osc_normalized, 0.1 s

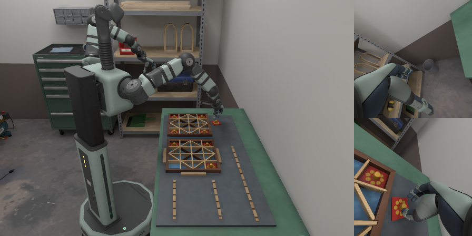R 579 -343 57, 0 0 -100, 97 25 1, 26, tips 13 20 104, 20 58 106, 5 59 106, -8 34 55. L 483 184 253, 0 0 -100, -100 0 0, 81, tips 13 10 103, 18 -89 104, 3 -89 105, -11 -90 102. Base. Camera -611 -1163 834, 62 61 -48, 70 -71 1

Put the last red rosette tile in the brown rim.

[0.000, -0.001, -0.007, 0.002, 0.003, -0.011, 0.35, 0.000, 0.000, 0.000, 0.000, 0.000, 0.000, 0.000, 0.000, 0.000, 0.000, 0.000, 0.000, 0.000, 0.000, 0.000, 0.000, 0.000, 0.000, -1.00, 0.000, 0.000, 0.000, 0.000, 0.000, 0.000, 0.000, 0.000, 0.000, 0.000, 0.000, 0.000, 0.000, 0.000, 0.000]
